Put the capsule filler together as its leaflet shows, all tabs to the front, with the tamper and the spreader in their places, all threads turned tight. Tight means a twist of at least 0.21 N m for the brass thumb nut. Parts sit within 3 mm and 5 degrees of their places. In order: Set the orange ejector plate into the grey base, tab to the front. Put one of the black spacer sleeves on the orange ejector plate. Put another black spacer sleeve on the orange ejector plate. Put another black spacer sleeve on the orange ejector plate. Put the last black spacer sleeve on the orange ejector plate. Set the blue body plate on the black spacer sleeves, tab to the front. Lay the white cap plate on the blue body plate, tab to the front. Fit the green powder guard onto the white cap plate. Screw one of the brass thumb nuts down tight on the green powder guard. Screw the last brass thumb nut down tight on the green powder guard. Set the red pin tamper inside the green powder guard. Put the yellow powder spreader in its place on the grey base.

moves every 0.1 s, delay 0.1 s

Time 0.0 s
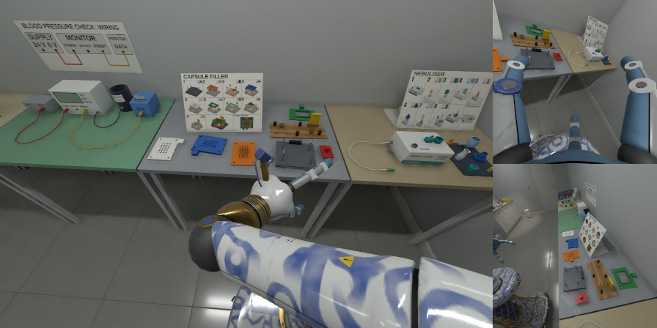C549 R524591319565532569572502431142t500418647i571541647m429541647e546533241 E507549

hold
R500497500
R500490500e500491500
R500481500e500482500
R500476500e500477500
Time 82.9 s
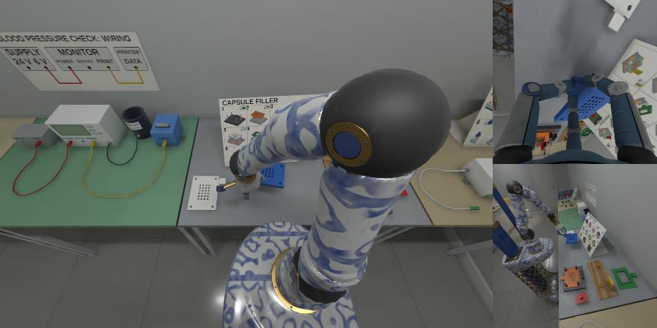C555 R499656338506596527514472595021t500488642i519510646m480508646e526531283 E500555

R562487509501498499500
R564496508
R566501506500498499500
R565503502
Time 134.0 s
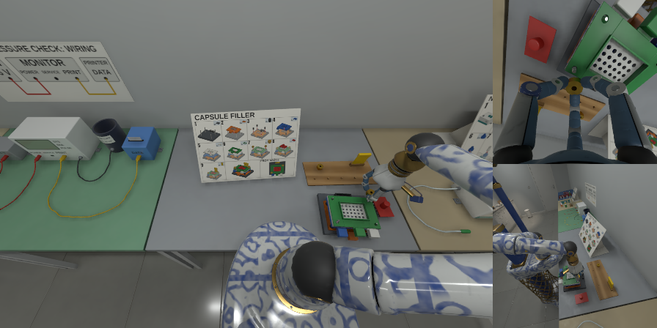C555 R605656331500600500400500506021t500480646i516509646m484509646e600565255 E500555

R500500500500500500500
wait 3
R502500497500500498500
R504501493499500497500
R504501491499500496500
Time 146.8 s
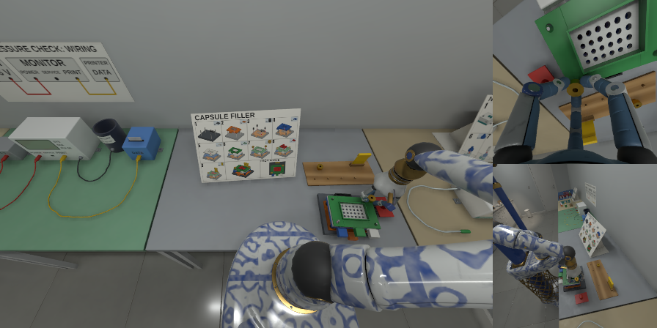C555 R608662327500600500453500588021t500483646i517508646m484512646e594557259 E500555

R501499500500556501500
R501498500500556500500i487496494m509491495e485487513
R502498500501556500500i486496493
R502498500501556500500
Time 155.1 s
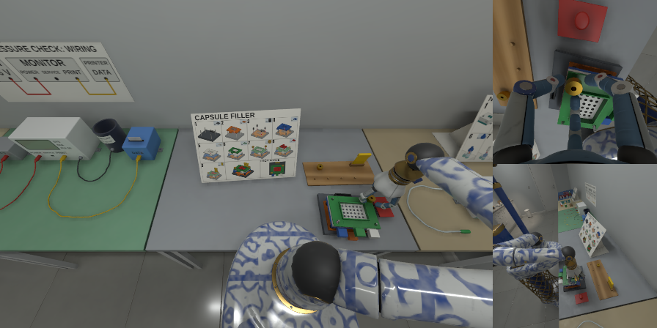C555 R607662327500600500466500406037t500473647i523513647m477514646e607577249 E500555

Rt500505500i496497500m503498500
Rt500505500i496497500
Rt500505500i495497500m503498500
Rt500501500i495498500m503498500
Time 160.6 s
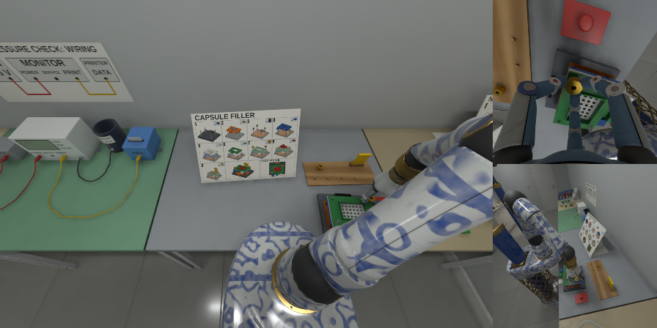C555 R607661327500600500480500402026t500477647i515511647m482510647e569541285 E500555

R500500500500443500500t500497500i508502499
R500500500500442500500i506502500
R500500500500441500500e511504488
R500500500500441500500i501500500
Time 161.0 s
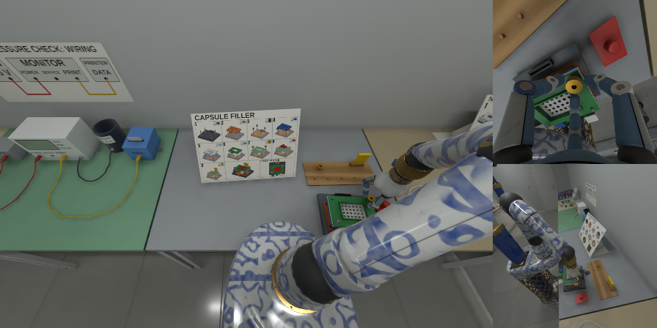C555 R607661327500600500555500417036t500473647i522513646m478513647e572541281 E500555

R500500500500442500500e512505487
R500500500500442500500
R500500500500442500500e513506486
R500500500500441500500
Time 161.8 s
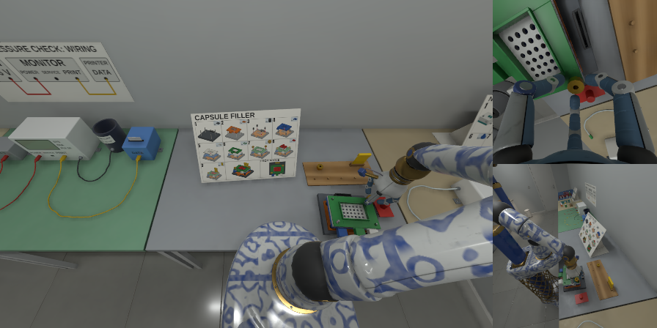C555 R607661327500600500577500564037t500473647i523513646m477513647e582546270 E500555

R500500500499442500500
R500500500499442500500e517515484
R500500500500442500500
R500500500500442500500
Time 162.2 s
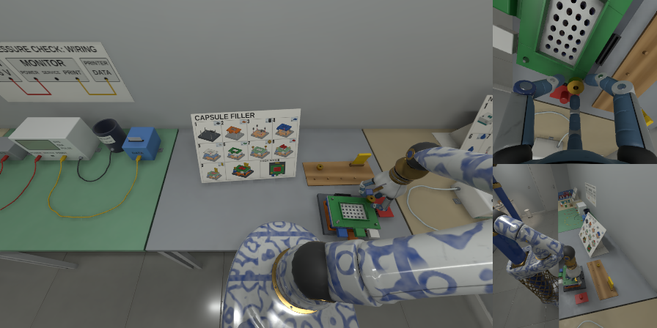C555 R608661327500600500504500600037t500473647i523513646m477513647e589551264 E500555

R499501500500441500500e516518486
R499501500500442500500
R500500500500443500500e515520487
R500500500499442499500
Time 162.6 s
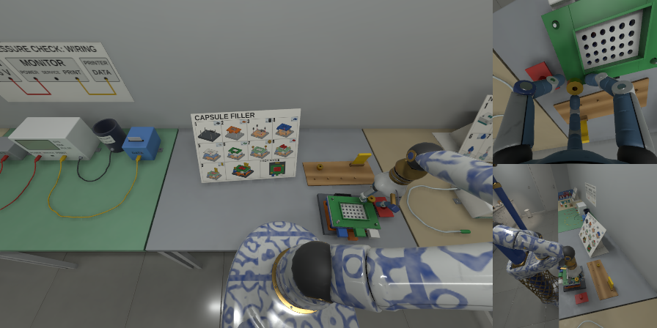C555 R607661327500600500428499569037t500473647i523513646m477513647e595558257 E500555

R500500500500442499500e514520489
R500500500500441500500
R500500500500441500500
R499502500500442500500e511521492
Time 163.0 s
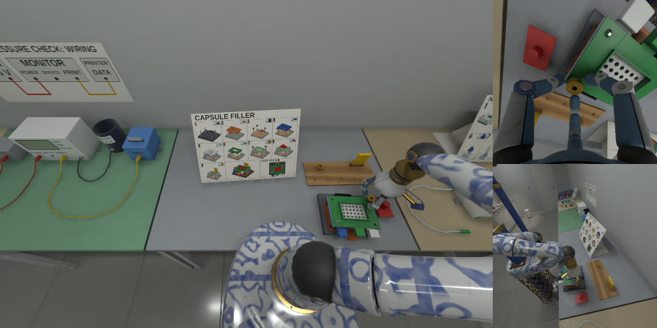C555 R608661327500600500400500493037t500473647i523513646m477513647e601567253 E500555

R499502500500442500500
R500502499500442500500e510521494
R500501500500446499500
R500500500500464499500
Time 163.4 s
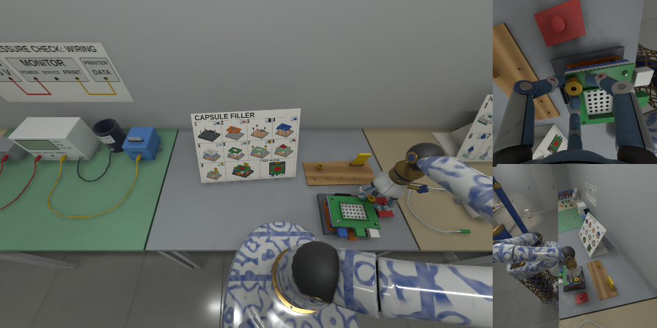C555 R607662327499600500438500422037t500473647i523513646m477513647e605575250 E500555

hold
hold
hold
Rt500505500i496498500m505497499
hold
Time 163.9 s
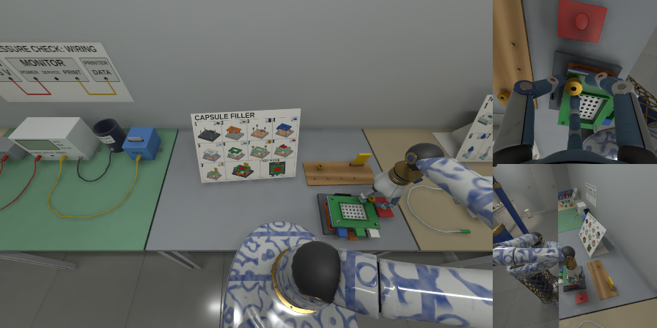C555 R608662327500600500465500406037t500473647i523513646m477513647e606577249 E500555

Rt500505500i496498500m505497500
Rt500505500i496498500m504498500
Rt500500499i496498500m504498500
Rt500499500i496498500m501500500
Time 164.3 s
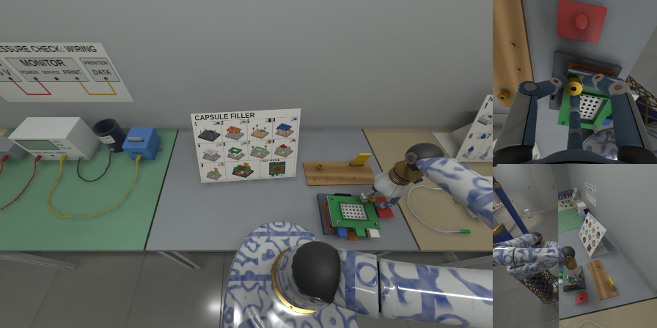C555 R608662327500600500465500406027t500479647i519511647m482510647e606577249 E500555

Ri496497500
R500500500i496497500
Rt500503499i497498498m504497498
Rt500507497i493496496m509495496
Rt500509496i490494494m512493494
Rt500507498i492495496m509494496
R500500500500511500500t500506498e500500501
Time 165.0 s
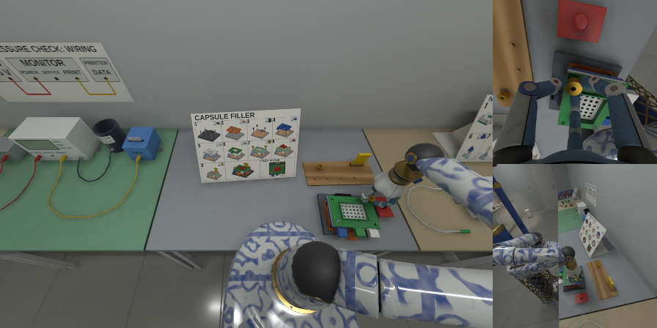C555 R608662327500600500465500406022t500479646i515509646m484510646e606577249 E500555

R500499500500532500500
R500499501500548500500
R500500501500555500500e492483506
R500499500500556500500t500508497i490494495m510493495
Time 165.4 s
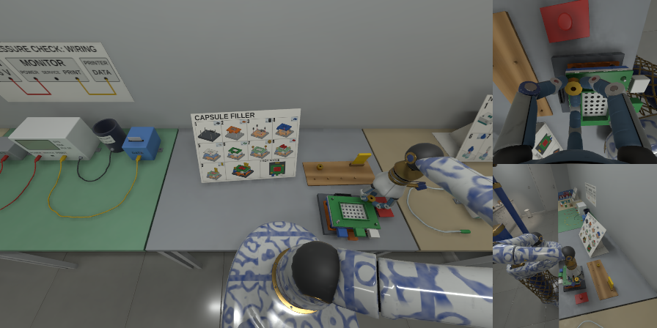C555 R607662327500600500433500426022t500479646i515508646m484510647e605574250 E500555

R501499500500555500500t500509496i489493494m511492494
R501499500500554500500m512492493e490483507
R501499500500555500500
R501499499500555500500
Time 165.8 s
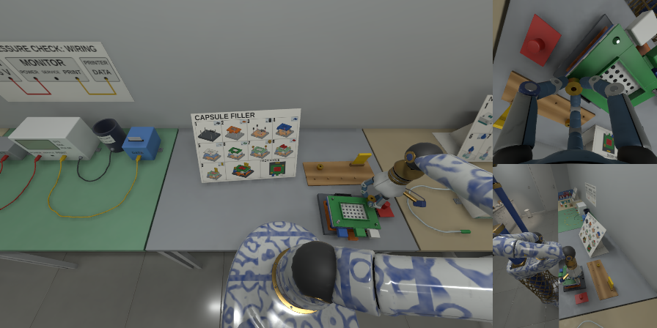C555 R607662327500600500400500495021t500480646i514509646m484510647e601566253 E500555

R501499499500555500500i489493494e488482509
R501499499501555500500
R501499499501555500500
R501499498500555500500e486483512
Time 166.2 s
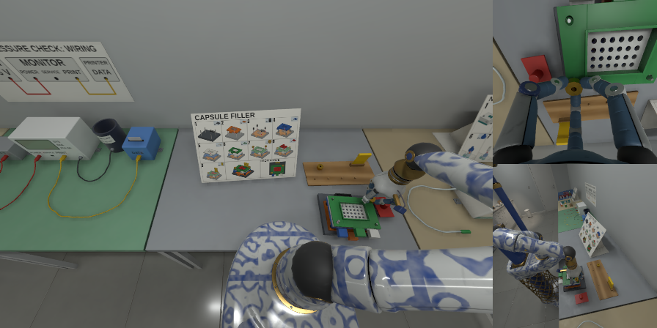C555 R607662327500600500426500568021t500480646i514509646m485511646e596559257 E500555

R501499498500555501500
R501499498500555501500
R501498498500554500500e485486514
R500498498500555500500t500507497m512489493
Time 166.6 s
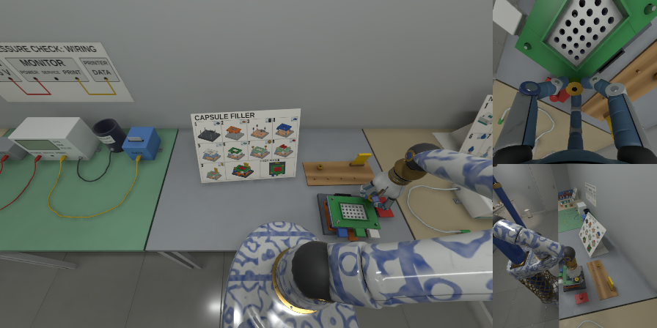C555 R607662327500600501496499600021t500481646i515510646m485511646e590553263 E500555

R500499498500555500500
R500498498500555500500e486489514
R500498498500555500500
R500498498500555501500i487492493m511490494
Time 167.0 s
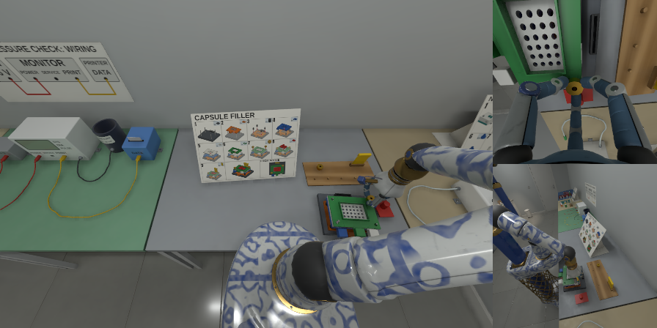C555 R608662327500600500568499574021t500480646i515509646m485511646e584548269 E500555

R499498498500555501500i487493494m510490494
R499498498500554500500i486493493e487493512
R499498498500554500500
R499498498500555500500
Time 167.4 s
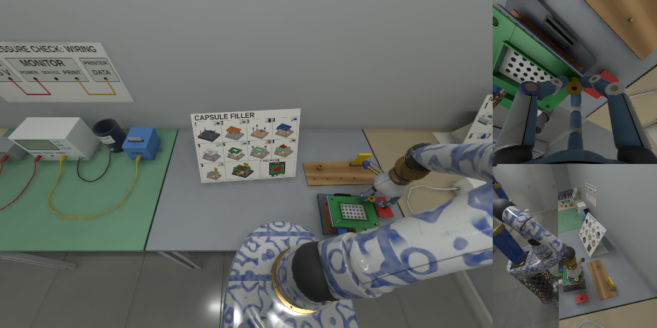C555 R608662327500600500600500504021t500480646i516509647m485511646e579544274 E500555

R499498499500555500500e489495511
R499498499500555500500
R499498499500554500500
R499498500500554500500
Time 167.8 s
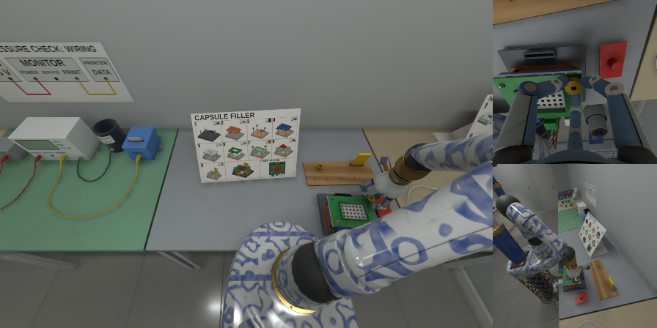C555 R608662327500600500573500432021t500479646i515508646m485510646e575542279 E500555

R499498500500554500500e491497509
R499498500500554500500
R500498500500555500500
R500498500500544500500t501509496i488494493
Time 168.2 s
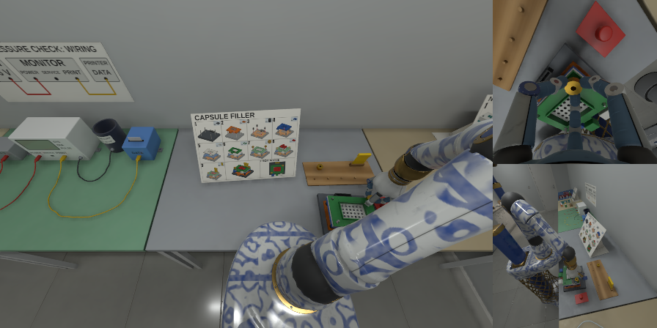C555 R607662327500600500505500400021t500479646i514508646m485509646e571541284 E500555

R500498500500522500500
hold
hold
Rt501507497i492495495m509494495
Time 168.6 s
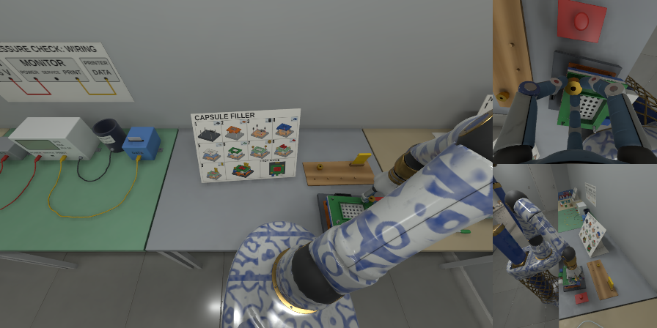C555 R607662327500600500465499406021t500479646i514509646m484509647e569541286 E500555

R500497500t500502499i497498498m503498498
R500497500500498500500t500499500i501500500m499500500
R500497500500493500500t500499500i501500500m499500500
R500498500500476500500t500498500i501501500m499500500
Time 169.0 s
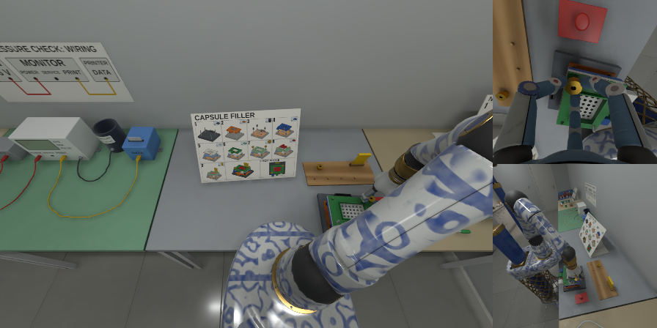C555 R607662327500600500467499405024t500478646i515510646m483510647e569541286 E500555

R500498500500458500500t500498500i502501500m498501500e507501490
R500499500500447500500t500495500i506503500m495503500
R500500500500443500500t500497500i508503500
R499500500500441500500i505502500e510503488
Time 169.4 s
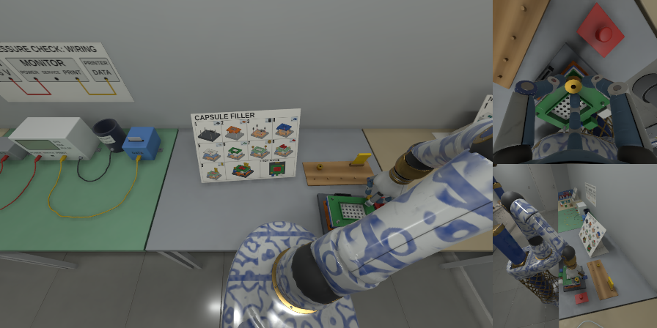C555 R607661327500600500527500404032t500474647i519512647m480512647e571541283 E500555

R500500500500441500500
R500500500500442500500
R500500500500442500500e512505487
R500500500500441500500
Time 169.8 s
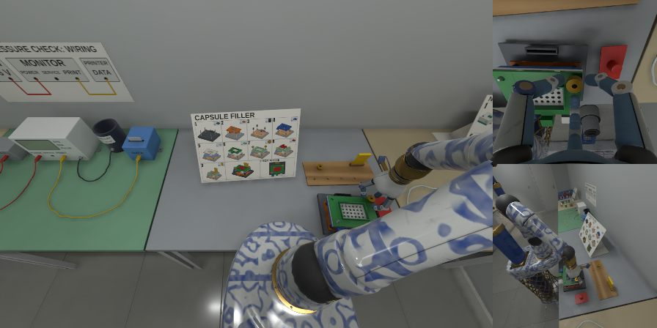C555 R607661327500600500590500456037t500473646i523513647m477513647e575542279 E500555

R500500500500441500500
R500500500499442500500e514508486
R500500500499443500500
R500500500500442500500
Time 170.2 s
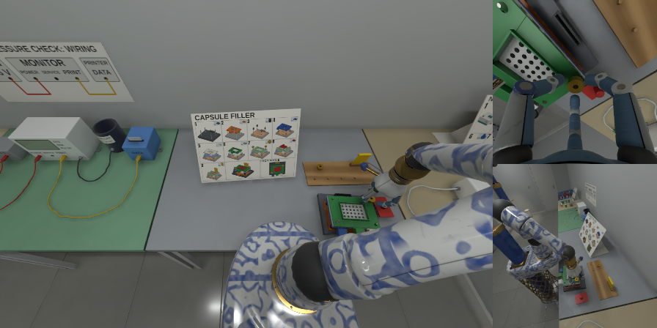C555 R608661327500600500593500537037t500473646i523513647m477513647e580544273 E500555

R500500500500442500500e515510485
R500500500500441500500
R500500500500442500500
R499500500499442500500e516515485
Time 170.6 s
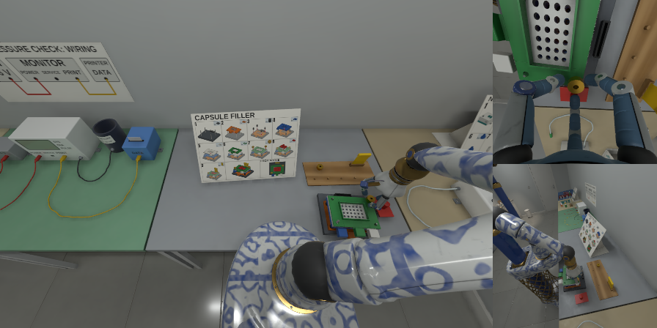C555 R607661327500600501534500594037t500473646i523513647m477513647e586549267 E500555

R499500500499442500500
R501500500500442500500
R500500500500442500500e516518485
R499500500500442500500
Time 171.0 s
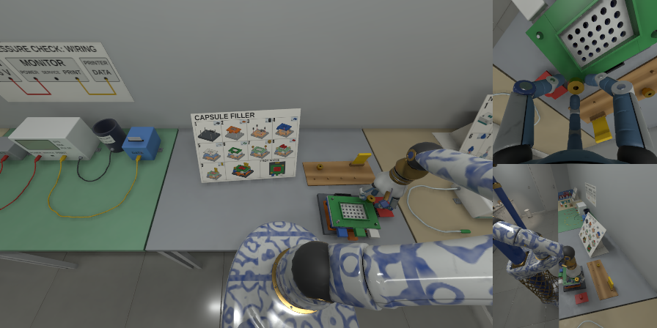C555 R608661327500600500452500588037t500473646i523513647m477513647e592554260 E500555

R500500500500443500500
R500500501500443500500e515520489
R500501500500442500500
R500501500500441499500e513521490
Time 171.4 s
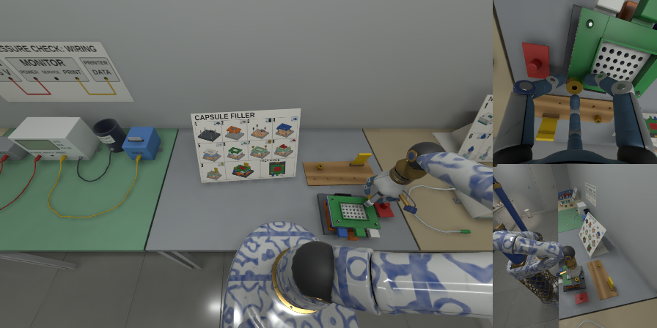C555 R608661327499600500403499524037t500473646i523513647m477513647e598562255 E500555

R499500500500442499500
R499501500500442500500
R500502500500441500500e512522493
R500502500500442500500
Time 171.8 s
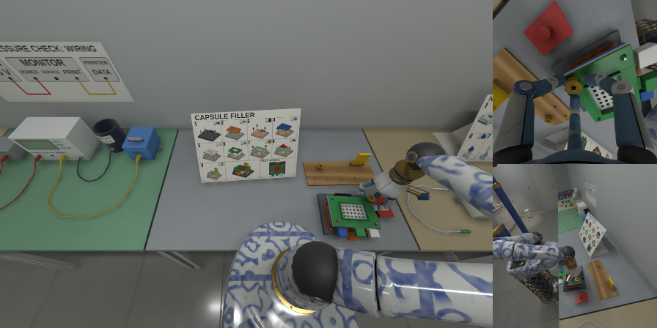C555 R607661327500600500417500444037t500473646i523513647m477513647e603570251 E500555

R500501500500445499500
R500500500500465499500
R500500500500486500500
Re502504500
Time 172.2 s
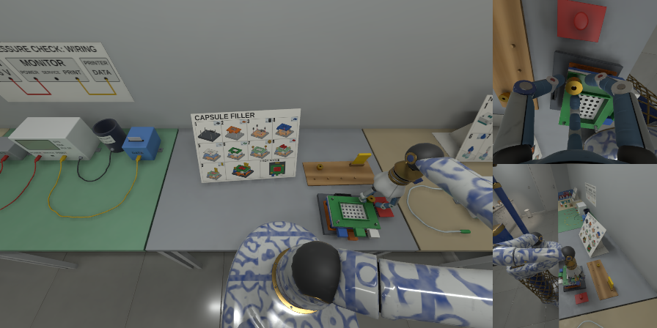C555 R607662327500600500465500406037t500473646i523513647m477513647e606577249 E500555

hold
hold
Rt500503500i498499500m503498499
Rt500505500i496497500m505497499
Rt500505500i496497500m505497500
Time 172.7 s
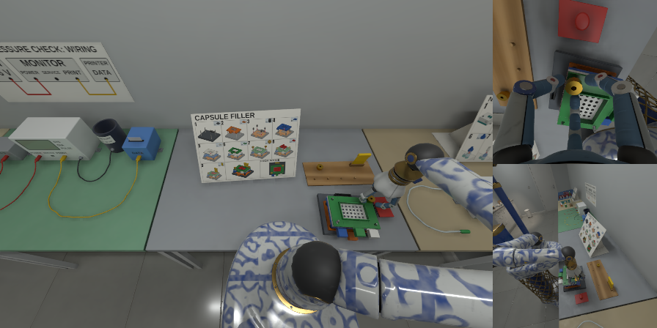C555 R608662327500600500466500406036t500474646i523513647m478513647e607578249 E500555

Rt500505500i495497500m504498500
Rt500505500i495498500m504498500
Rt500499500i495498500m505497500
Ri495497500m500499500
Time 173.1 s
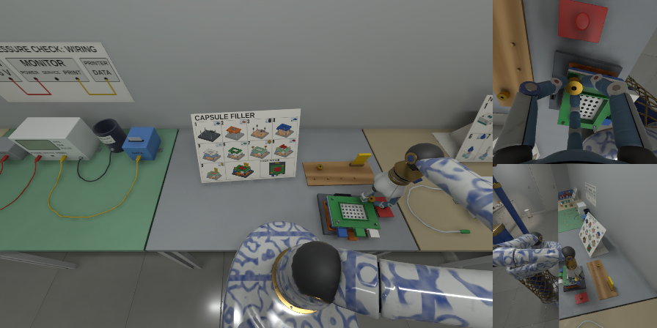C555 R608662327500600500466500406025t500479647i517510647m483510647e607578249 E500555

Rt500508497i492495496m508495496
Rt500516494i484491490m517490490
Rt500516494i484491490
R500500500500504500500t500514494
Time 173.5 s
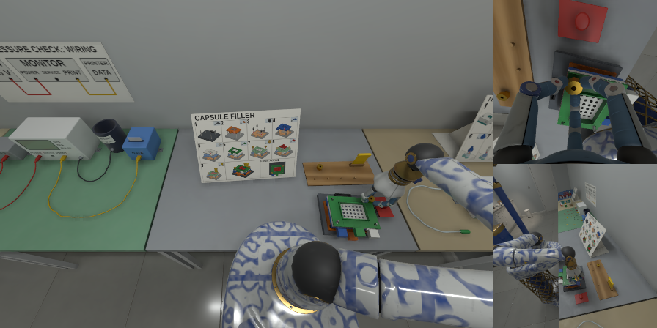C555 R608662327500600500466500406021t500480647i515509646m484510646e607578249 E500555

R500499500500522500500
R500499500500542500500e494487504
R500499500500553500500
R500499500500554500500t500515493i483489489m518488489
